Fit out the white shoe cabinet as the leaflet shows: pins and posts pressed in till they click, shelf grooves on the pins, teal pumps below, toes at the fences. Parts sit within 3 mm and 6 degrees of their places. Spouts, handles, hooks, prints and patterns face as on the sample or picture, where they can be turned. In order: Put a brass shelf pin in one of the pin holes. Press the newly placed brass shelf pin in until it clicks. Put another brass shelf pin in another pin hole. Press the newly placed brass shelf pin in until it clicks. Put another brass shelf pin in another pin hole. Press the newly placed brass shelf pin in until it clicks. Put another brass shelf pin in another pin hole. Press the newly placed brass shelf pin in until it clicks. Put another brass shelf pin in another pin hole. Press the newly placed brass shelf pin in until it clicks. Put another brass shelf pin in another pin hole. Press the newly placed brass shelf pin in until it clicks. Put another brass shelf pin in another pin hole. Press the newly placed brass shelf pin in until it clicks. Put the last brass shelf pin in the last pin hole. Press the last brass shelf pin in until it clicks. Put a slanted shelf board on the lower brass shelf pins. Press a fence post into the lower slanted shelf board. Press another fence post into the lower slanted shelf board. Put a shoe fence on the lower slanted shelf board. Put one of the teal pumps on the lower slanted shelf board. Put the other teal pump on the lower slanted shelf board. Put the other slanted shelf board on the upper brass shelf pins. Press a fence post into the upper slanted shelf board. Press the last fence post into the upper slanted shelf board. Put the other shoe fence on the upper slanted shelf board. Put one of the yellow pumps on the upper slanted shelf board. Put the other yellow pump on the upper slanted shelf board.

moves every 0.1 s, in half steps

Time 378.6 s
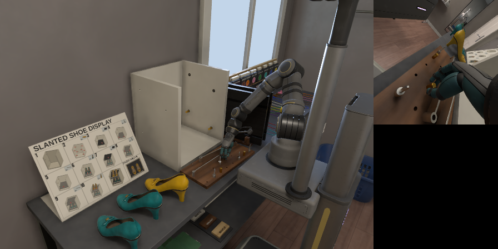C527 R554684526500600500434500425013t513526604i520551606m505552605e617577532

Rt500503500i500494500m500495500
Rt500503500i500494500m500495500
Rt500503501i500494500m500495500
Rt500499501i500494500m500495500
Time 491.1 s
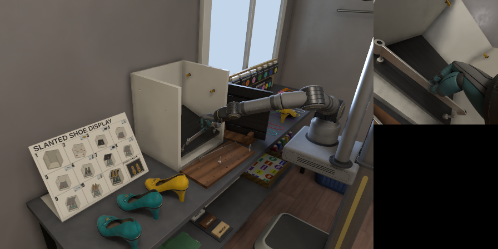C527 R524655541478595521431469566000t513531605i520542605m505544605e625592491

R499504504501514506500
R497506505501514506500
R497506505t505519492i498493497
R497508505500508502500
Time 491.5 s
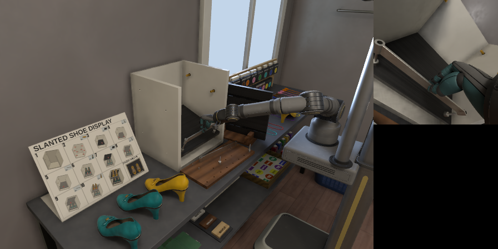C527 R524656541477594523437467570000t513532605i521542605m505544605e624597489

R499506504
hold
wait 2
R502500501
R502500500498500499500
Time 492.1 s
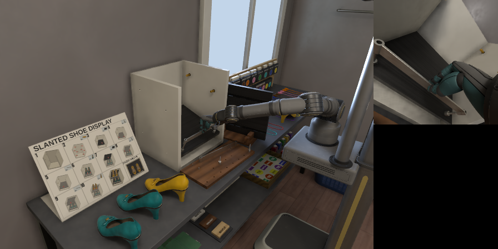C527 R524656542477594524438467571000t513531605i521542605m505544605e624598488

R502504500
R500508502
R499512504
R497516505
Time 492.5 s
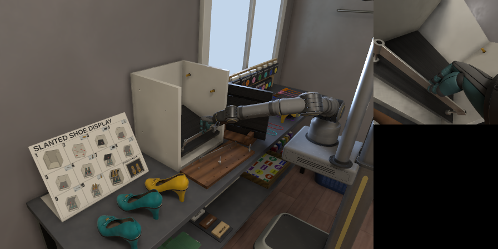C527 R524658541477595523438468571000t513531605i521542605m505544605e623598489

R496520507
R496524507
R494526510
R494526508
